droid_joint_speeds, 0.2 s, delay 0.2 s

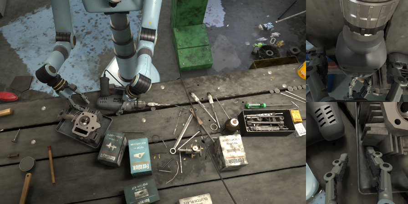R joints 28 6 92 37 -93 123, 579 -157 37, 33 52 -79, 89 -44 9, 36. L joints 42 -13 69 24 -106 99, 564 12 29, -6 -54 -84, 100 -10 -1, 104. Torso joints 396. Camera 1063 175 1019, -45 0 -90, 5 100 -2

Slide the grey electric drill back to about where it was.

[0.00, -0.01, -0.02, -0.01, 0.02, -0.01, 0.65, 0.00, 0.00, -0.02, 0.00, 0.02, -0.01, 0.00, 0.000]
